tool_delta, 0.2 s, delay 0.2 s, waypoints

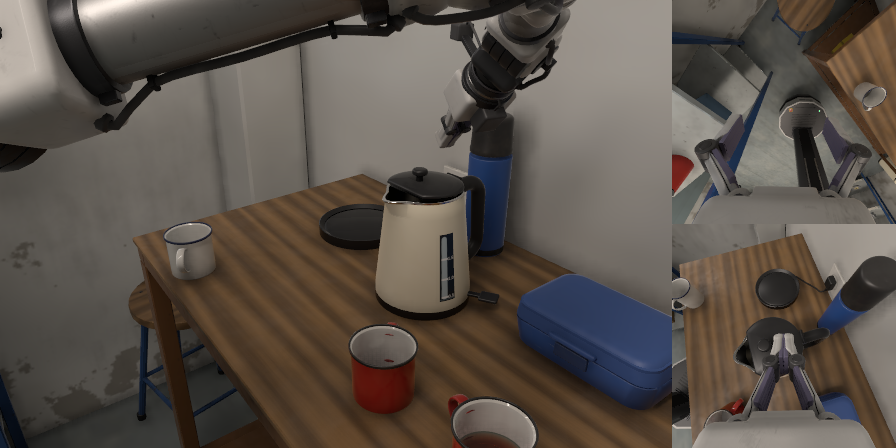R 154 248 801, -23 71 66, 95 0 33, 0. L -627 150 1070, 0 100 0, 98 0 -20, 96. Camera 528, -2 43 90, 100 4 0

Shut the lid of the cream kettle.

R485463532500500500501 L502499501500500500500
